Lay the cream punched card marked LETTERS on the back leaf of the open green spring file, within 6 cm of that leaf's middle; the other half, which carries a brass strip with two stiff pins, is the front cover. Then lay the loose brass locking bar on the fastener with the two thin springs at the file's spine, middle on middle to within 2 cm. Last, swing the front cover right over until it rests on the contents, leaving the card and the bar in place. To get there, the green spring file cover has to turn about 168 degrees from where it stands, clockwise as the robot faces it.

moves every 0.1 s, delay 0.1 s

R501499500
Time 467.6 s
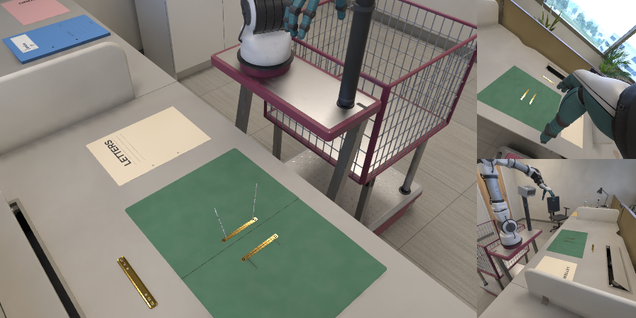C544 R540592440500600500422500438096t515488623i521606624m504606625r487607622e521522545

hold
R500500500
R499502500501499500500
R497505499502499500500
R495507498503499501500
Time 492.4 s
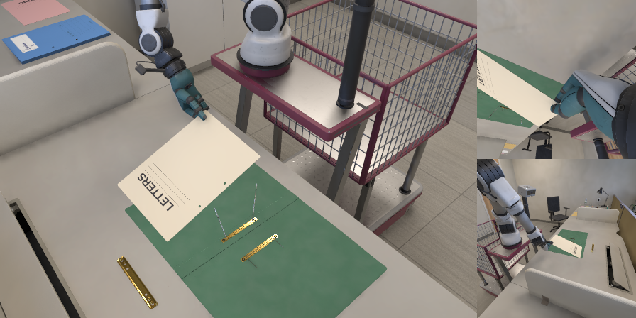C544 R478670468559514421510596525000t516542624i517552625m506545563r489543555e451549547

R515509488501500501500
R510513491501500502500
R506516494501499503500
R504518496501499504500
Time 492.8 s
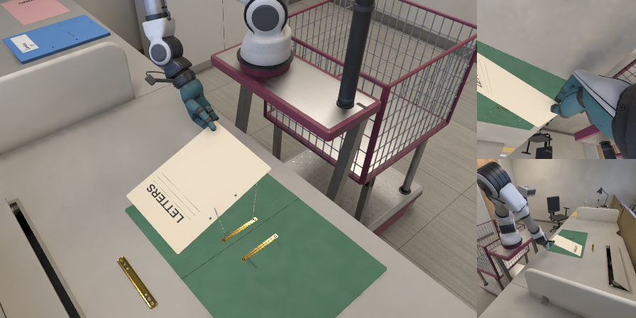C544 R483675463559516421508596526000t516542624i517552625m506545563r489543555e446554542

R503519497501500504500
R503519497501500504500
R503518497501499504500
R503517498501499504500
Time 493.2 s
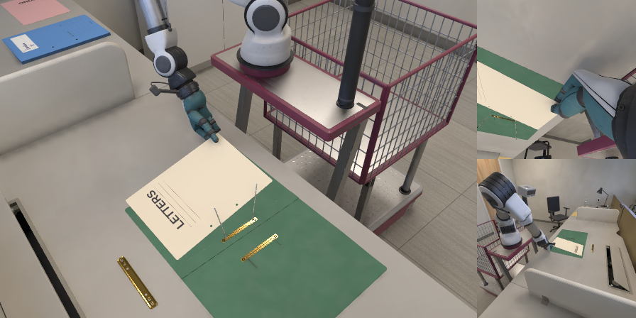C544 R484684461559520422503596527000t515542624i517552625m506545563r489543555e438563541

R503517498501500504500
R502513499502500504500
R501510499503499504500
R501508499503499504500
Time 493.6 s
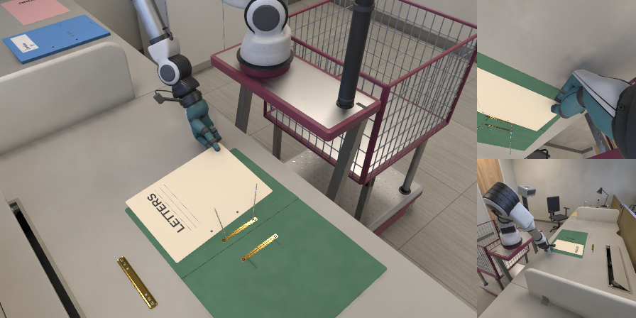C544 R485690461558525423498596529000t515542623i517552625m506545563r489543555e432571540

R502506499503499504500
R501503500
R501500500501500501500
hold
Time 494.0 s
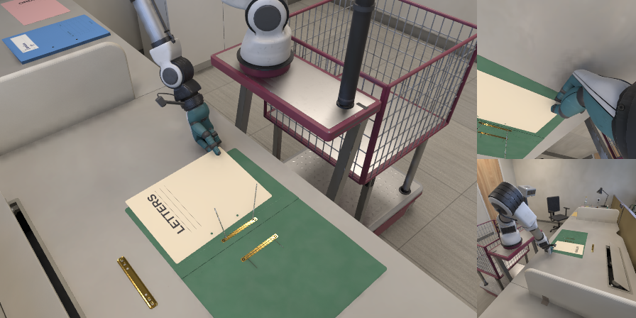C544 R485693461558530424493594532000t515542623i517552625m506545563r489543555e432571536

hold
Rt502514494i502486494
R502497499501500501500t501505498i501495498
R502496499502500501500t500499500i500501500
R502496498502500501500t500497500i500503500
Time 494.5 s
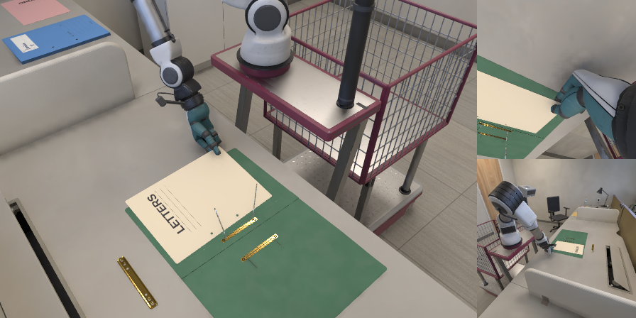C544 R485693460558531425493594533000t515541624i517552625m506545563r489543555e433570535

R501497498501500501500t500495500i499505500
R502497498501499501500t500484500i498516500m500500502r500498505
R501496499501499501500m500499507r500499506
R501496499501500501500i499510500m500499505r500500507
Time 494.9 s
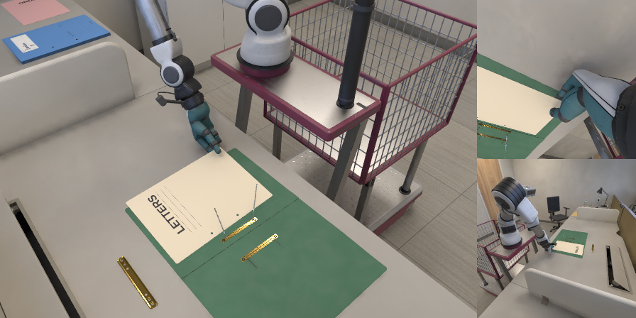C544 R485692460558533426492593535008t514531624i515563625m507545564r489541558e435566532

R502497499502500502500m500498505r501499506
R502497498503500503500m500499504
R502498498505500503500
R502499498506500504500t500500501m500500502r500500501
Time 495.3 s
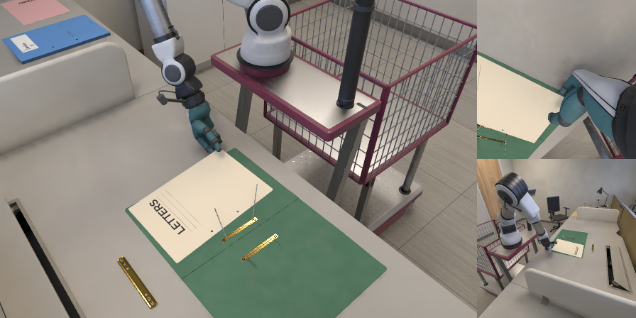C544 R485691459557537427489592538017t514524624i515570625m507542571r490540565e439562528

R503499498506501505500m500501502
R503499498507501505500
R502500498507500504500
R502499497507500505500
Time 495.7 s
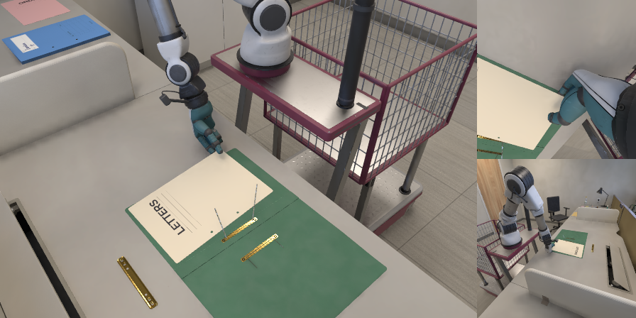C544 R485692459554547430484587547018t514524625i515570625m507543573r490540566e448555517

R502499498509500505500
R502500499510500506500
R502500498510500506500
R501500499511501506500
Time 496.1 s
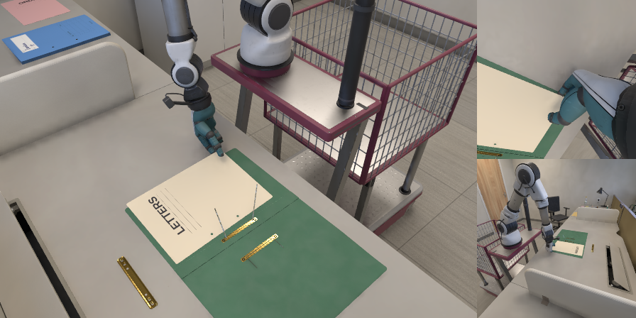C544 R486693458550559437478579557018t514524625i515570625m507543574r490540566e465548501

R501499499511501505500
R501500499510500504500
R499500500509500503500
R499500501509500502500
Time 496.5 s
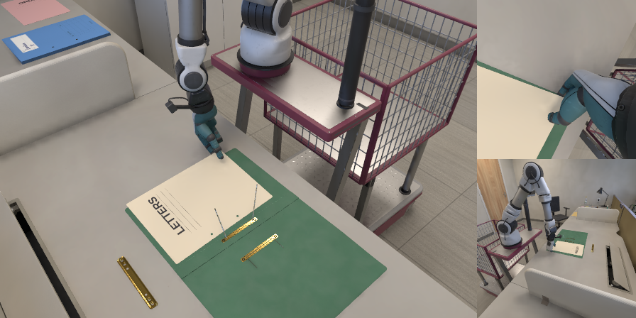C544 R485694458546571446474569568018t514524625i515570625m507543574r490540566e485544488

R499499501509500502500
R499499501508500502500
R499499502507500502500
R498500502506500502500
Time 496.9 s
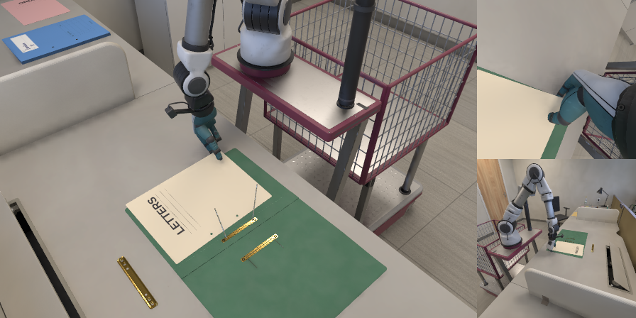C544 R484694459544578455473559576018t514524625i515570625m507543574r490540566e496545480

R498500503506500501500
R497499504505500501500
R495498507505500501500
R492496509505500501500
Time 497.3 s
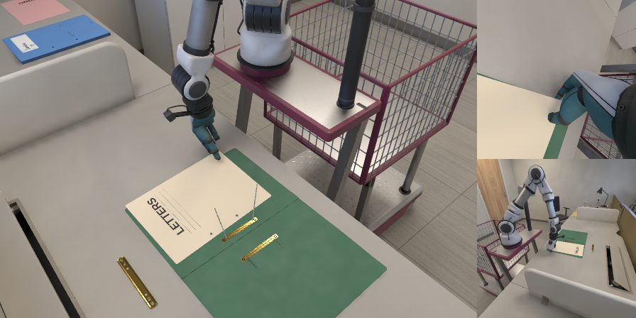C544 R483694461542582461472553580018t514524625i515570625m507543574r490540566e501547476

R490488510504499500500
R488479509502498501500
R489474503500493504500
R491475497499487507500
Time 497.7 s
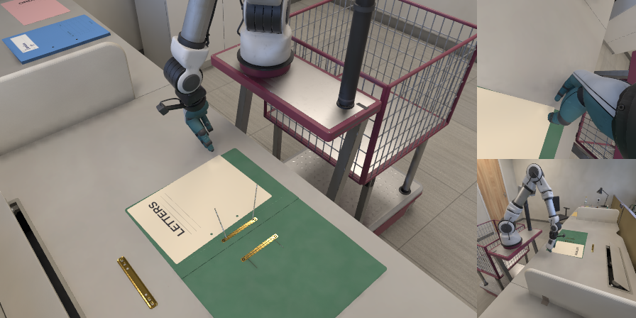C544 R478689465542584466469548582018t514524625i515570625m507543574r490540566e503545478

R494479492498484508500
R496483491498483509500
R496485491498483509500
R497485491497483509500
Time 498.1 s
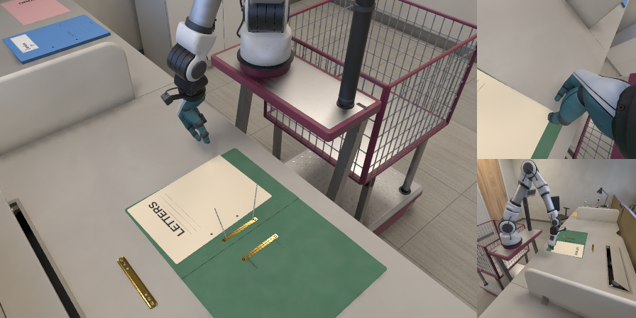C544 R475681462539588474446545571018t514524625i515570625m507543574r490540566e511540484

R496486491497484509500
R497486492498484508500
R498489494499487507500
R499491496498490505500
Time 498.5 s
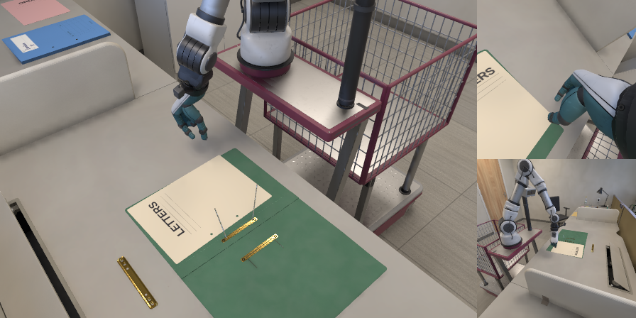C544 R473675458534592479426540554018t514524625i515570625m507543574r490540566e518537488

R499494498499495503500
hold
hold
hold
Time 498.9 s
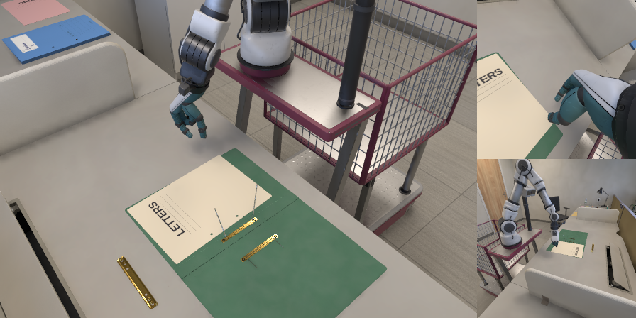C544 R472674457532593481421537549018t514524625i515570625m507543574r490540566e521536490

hold
hold
R501499501
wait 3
Rt500499500i500501501
Rt500492501i499510502
Rt500479501i500521501
Rt501471500i501530498
Rt501473498i501525497
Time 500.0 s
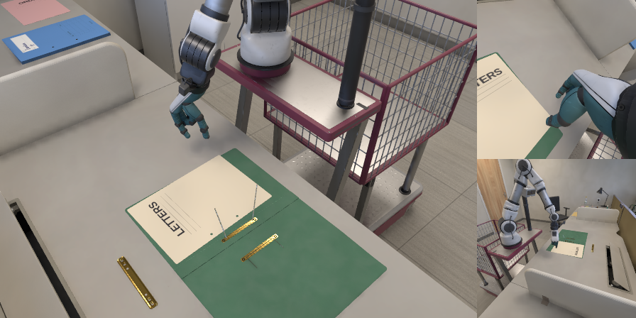C544 R472674458532593481421538549040t514510626i514586627m507543574r490540566e521536490

Rt501483497
hold
Rt500497499
hold
R498499493500497501500t500511501i500484500
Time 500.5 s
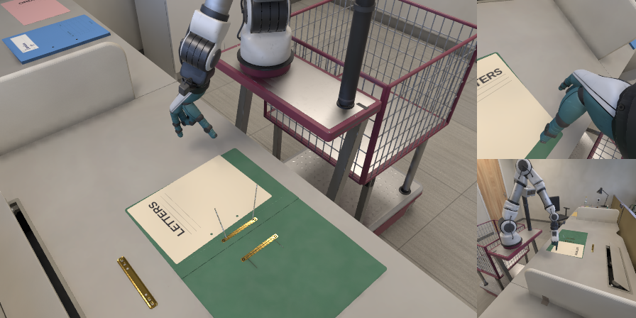C544 R472674458532593481421538549071t515488623i515605624m507543574r490540566e521536490

R494500480499492502500t500516500i500483499
R491500467499487503500t500515498i500486495
R488499458499484503500t500511492i501487483
R487499455500483504500t500512485i501489485
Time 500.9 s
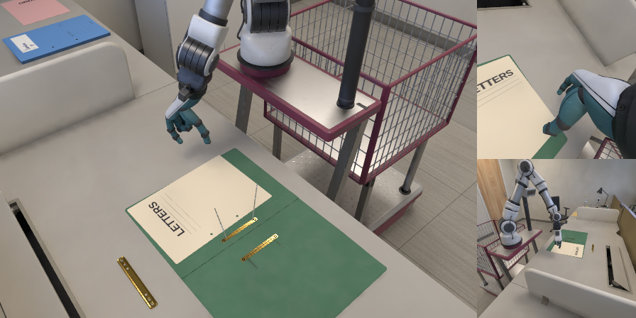C544 R470674450532593483416536540048t516503623i515588622m507543574r490540566e520538486

R488500454499482504500t500510486i501490490
R488500454499482504500t501511490i500497497
R487500453499482504500t500504496i500496500
R487499454499482504500t500505499
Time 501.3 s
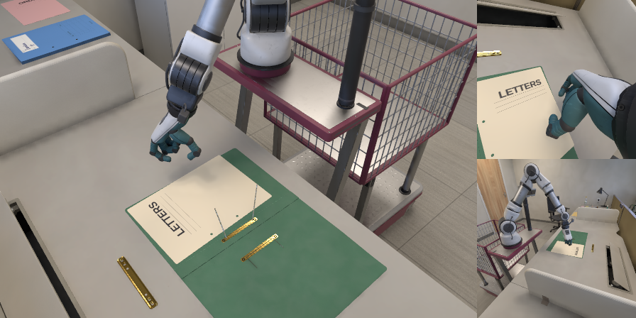C544 R464675431530595491406531516027t516517608i516574608m507543574r490540566e518543478

R487499454499482504500t500501500i500498500
R487499453498482504500t501506499i501495498m500500498r500500498
R488500454498483504500t500500499i500498499m500500501r500500501
R487502455499483504500t500504499i501494499m500500499r500500499
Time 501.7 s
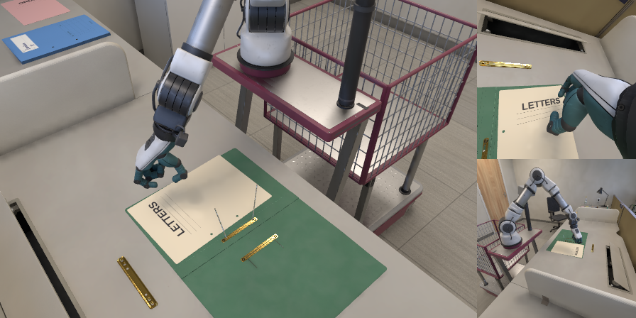C544 R458675411526596498404526491021t516521606i517571607m507543573r490540565e513550470

R487503455499482505500t500499500i500502501m500500501r500500501
R489505457498483505500
R490507460498484505500
R490510463497486506500
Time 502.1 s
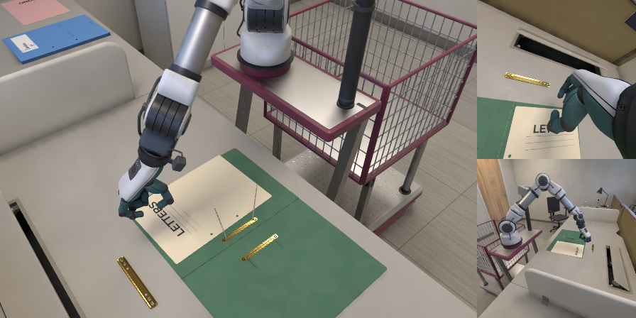C544 R452677393520598503408520467019t517523606i517570607m507543574r490540566e507558463

R491512466497487507500
R492516468497487508500
R493520470497488508500
R494521473496490508500
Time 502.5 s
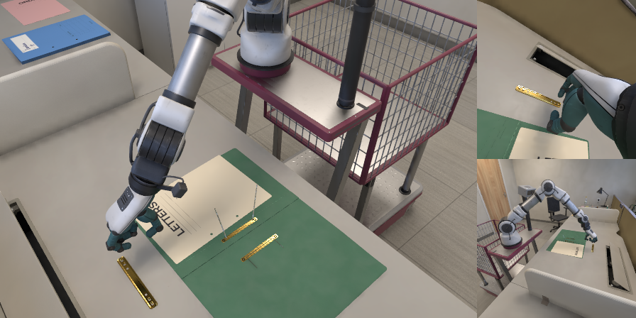C544 R448683378510599504415511449020t517522606i517571607m507543574r490540566e504568456

R495518478496492507500
R497511486497494505500
R498504495
hold
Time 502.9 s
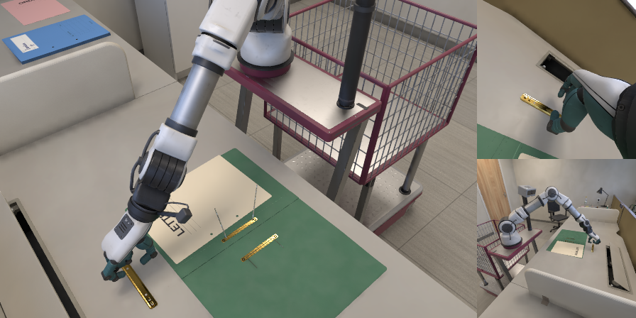C544 R445691368501600500421501438020t517522606i517571607m507543574r490540566e506578449

R501499501
hold
R501504501
R501512501
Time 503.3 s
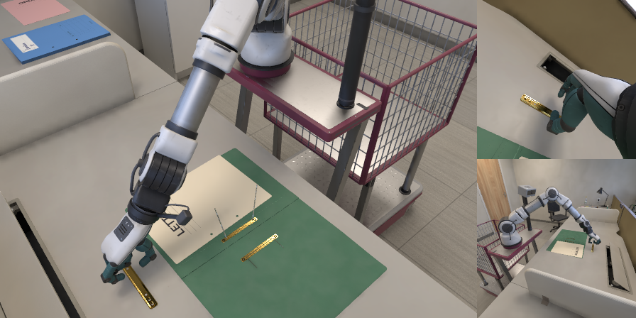C544 R445691368500600500422500438020t517522606i517571607m507543574r490540566e506578449

R501517501
R501516501
R500513501
R500509501
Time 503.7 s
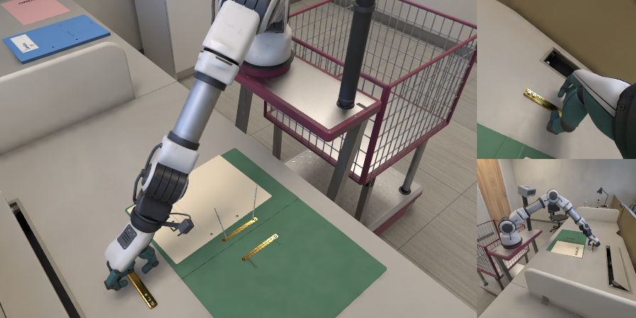C544 R445698368500600500422500438020t517522606i517571607m507543574r490540566e507583446

R500507501
R501506501
R501504500
hold
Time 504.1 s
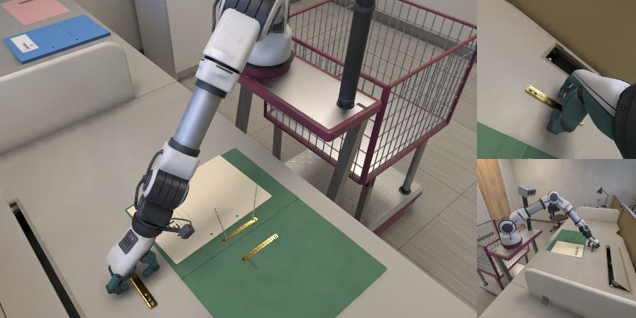C544 R445702368500600500422500438020t517522606i517571607m507543574r490540566e507586445

hold
Rt500504500i500495500
hold
Ri500495500
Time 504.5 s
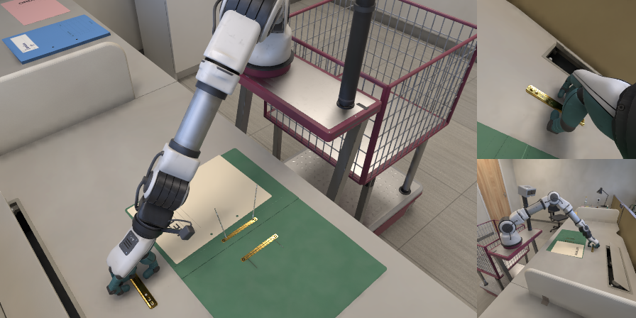C544 R445702368500600500422500438017t517524606i517569608m507543574r490540566e507586445

Rt501503500i501495500
Ri501495500
Rt501502500i501495500
Rt500503500i500495500
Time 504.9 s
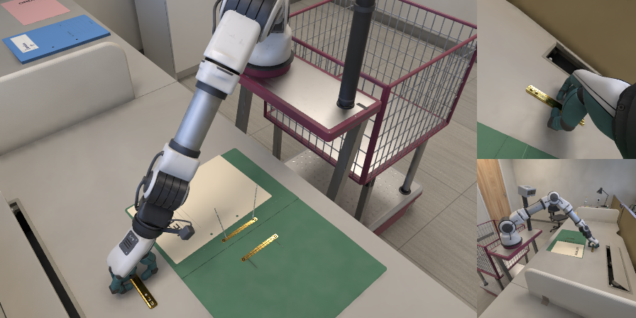C544 R445702368500600500422500438010t518528606i518562608m507543574r490540566e507586445

Rt500504500i500495500
Rt500504500i500495500
Rt500500499i500499499
Rt500503498i501497497m500500498r500500498
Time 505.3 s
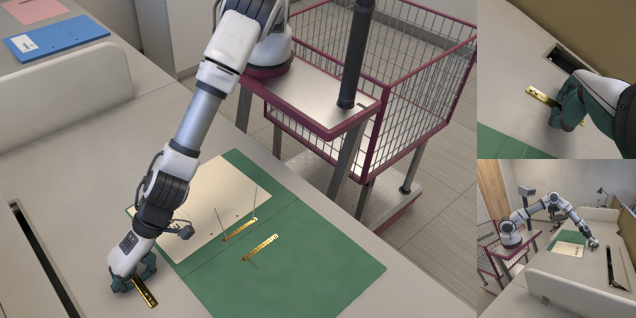C544 R445702368500600500422500438007t517530607i518559609m507543574r490540566e507586445

Ri501496497m500500497r500500497
Rt500504499i501495498m500500497
Rm500500497r500500497
Rm500500497r500500497
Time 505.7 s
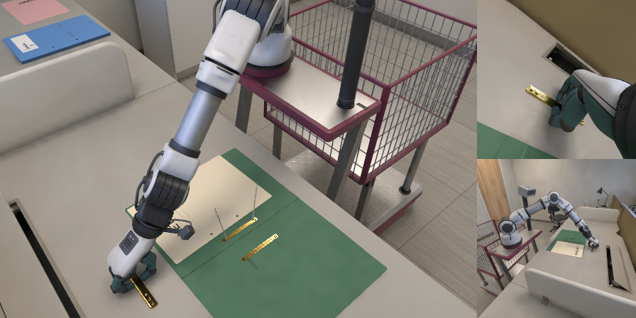C544 R445702368500600500422500438006t518531607i518560608m507543571r490540563e507586445

Rm500500497
Rm500500497r500500497
hold
R500497501m500501497r500501498
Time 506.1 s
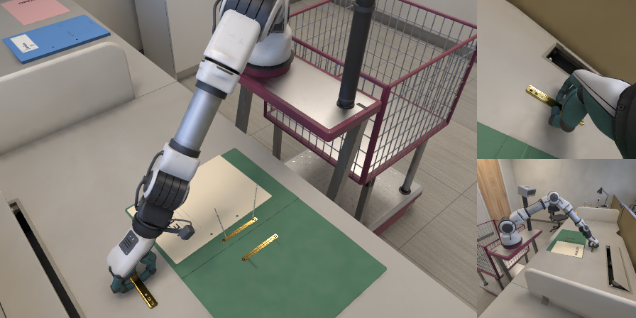C544 R445702368500600500422500438006t518531607i518560609m507544567r490541559e507586445

R500494501
R500491501
R501490501
R501490501
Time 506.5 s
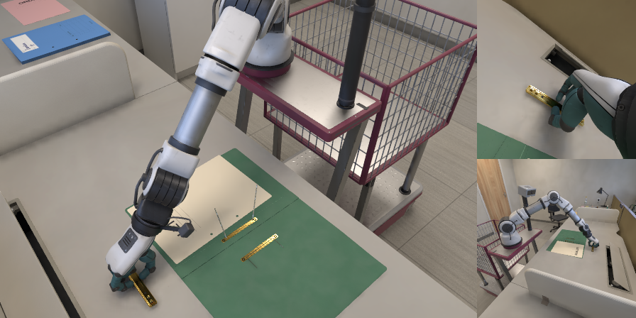C544 R445700368500600500422500438006t518531607i518560609m507545564r490541558e507585445

R501489501
R500488501
R500487500
R500491500
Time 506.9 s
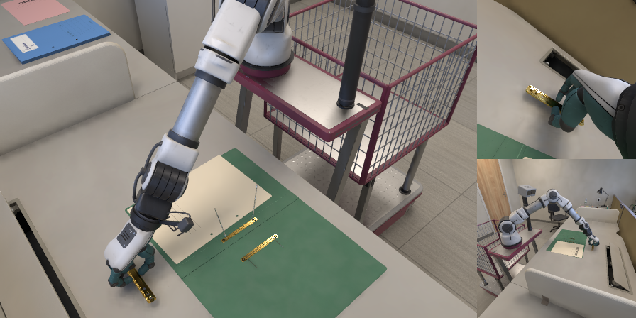C544 R445696368500600500422500438006t518531607i518560609m507545564r490541558e507582447

hold
hold
hold
R506489503503496497500
R512479506506491494500
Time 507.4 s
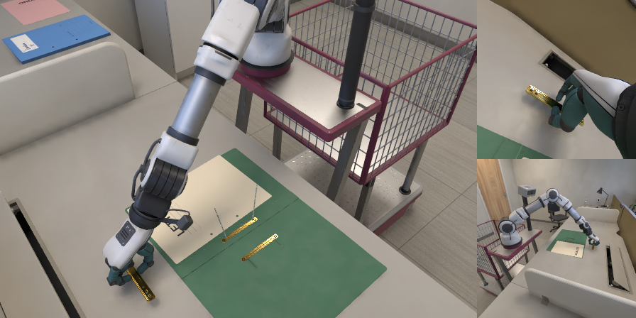C544 R445695368500600500422500437006t518531607i518560609m507545564r490541558e506581447

R517473508507486493500
R522475509507483493500e462475526
R525478510506481495500e468479525
R526481510504481497500e475483522
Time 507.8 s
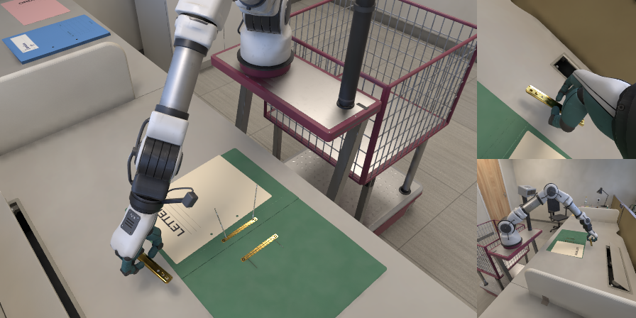C544 R453685371508599511437514424006t518531607i518560609m507545564r490541558e494571456

R528485511503480498500e480485519
R528487512503480498500e482488518
R528489512502480498500
R527490512502480498500
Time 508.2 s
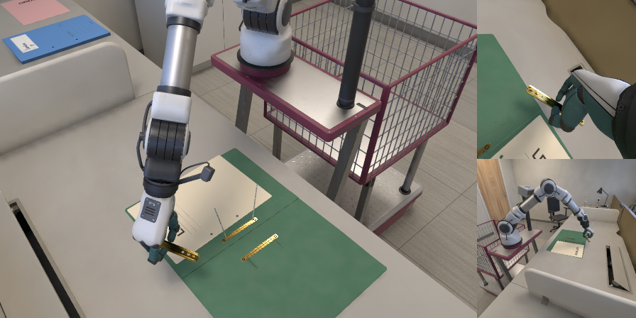C544 R464680376506598518462519410006t518531607i518560609m507545564r490541558e486564464

R527491512501480499500
R527493512500480499500
R527494512499480498500
R525495512499481498500
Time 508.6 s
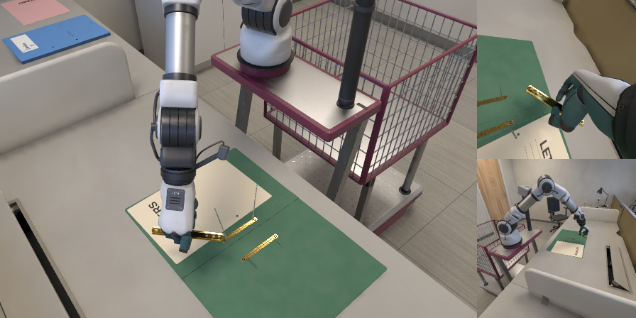C544 R475677381502598520490520403006t518531607i518560609m507545564r490541558e480560471

R525496513498481499500
R525497513498480499500
R524498513497481498500
R524499513497480498500
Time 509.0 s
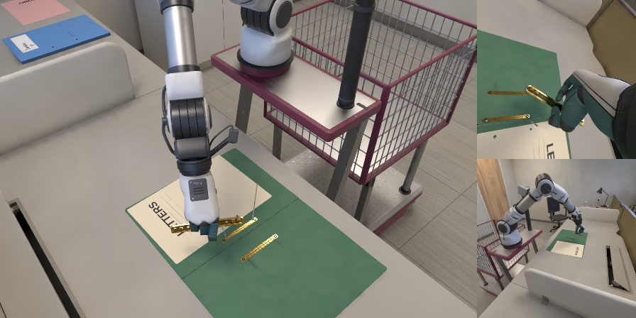C544 R485676386498598517518517403006t518531607i518560609m507545564r490541558e473559476

R524499513496480498500
R524500513496480498500
R524500514496481498500
R523503513497482499500
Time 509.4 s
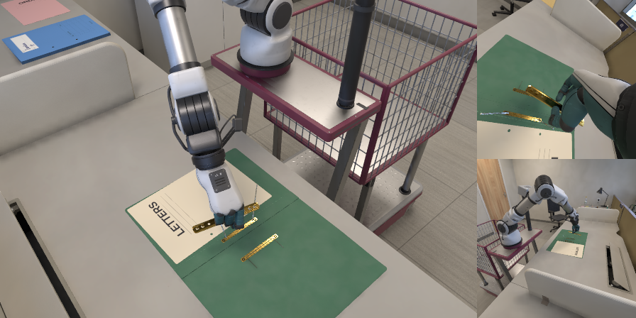C544 R495676391496599510545511412006t518531607i518560609m507545564r490541558e463563481

R519511513497485498500
R515520512496488498500
R508527511496493497500
R504531509497497497500
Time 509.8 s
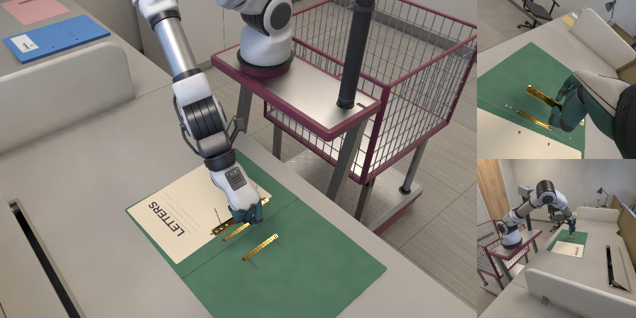C544 R502682395496600504563505422006t518531607i518560609m507545564r490541558e456569482

R501532508498499498500
R502529507498499499500
R501521505498500499500
R499515504
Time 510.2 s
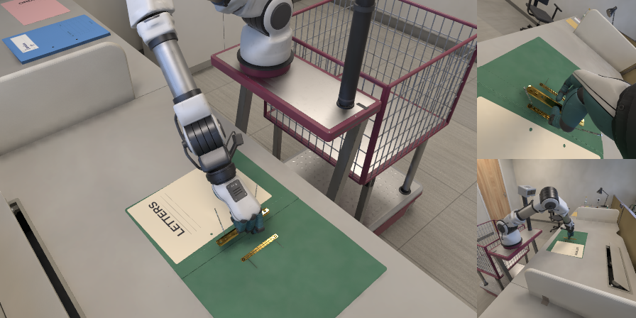C544 R503695398499600501564501423006t518531607i518560609m507545564r490541558e452577479

R499510502
R499510502
R498507503
R498504504
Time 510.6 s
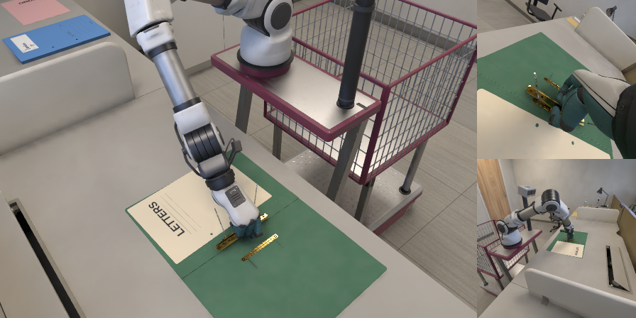C544 R502700399500600500564500423006t518531607i518560609m507545564r490541558e451580477

R498501503
hold
hold
hold
Rt500501499i501497499
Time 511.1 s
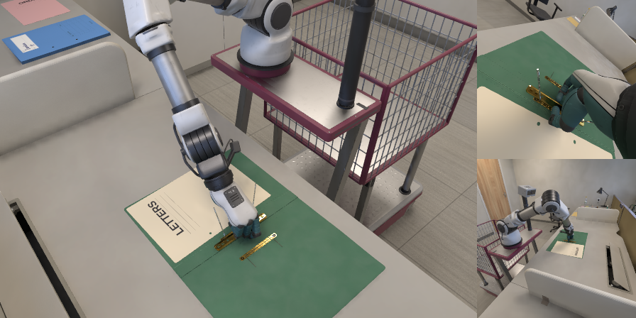C544 R501701400500600500564500423006t518531607i518560609m507545564r490541558e451581478

Rt500501500i500499500
Rt500498500i500502500
Rt499495500i499505500
Rt499493500i499509499m500499502r500499502
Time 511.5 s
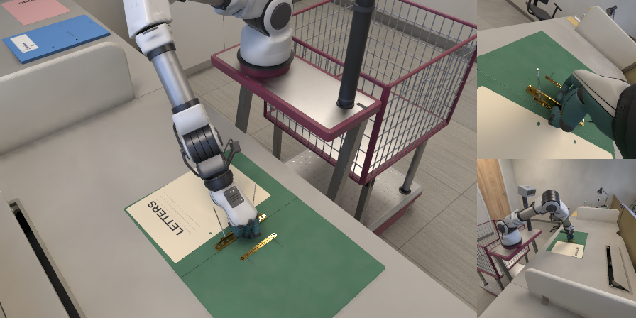C544 R501701400500600500564500423008t518530607i518561609m507545564r490541558e451581478

Rt500496500i499507499m500499505r500499505
Ri499503499m500500506r500499506
Rm500500506r500500505
Rm499500505r500500503
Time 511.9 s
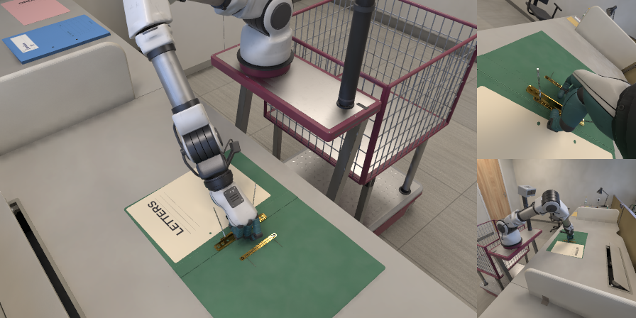C544 R501701400500600500564500423016t518525607i517569608m507544570r490540563e450581478

Rr500500502
hold
Rm500500501
hold
R501494500
R502485500
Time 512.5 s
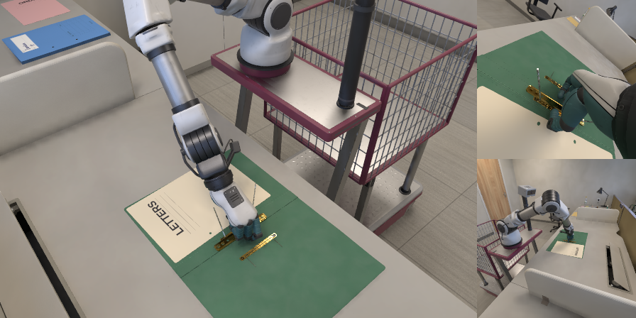C544 R501701400500600500564500423016t518525607i517569608m506543574r490540566e450581478

R506475495t498494500i499506500
R512468487500499500500
R521469477500495500500
R529477470500490501500
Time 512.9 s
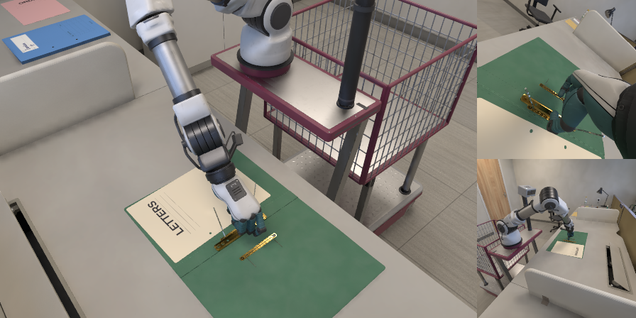C544 R504692397500600500564500423023t516521607i516573608m506543574r490540566e452576480

R535486465501485501500
R536493464501482501500
R535498464501481501500
R535499465500481502500
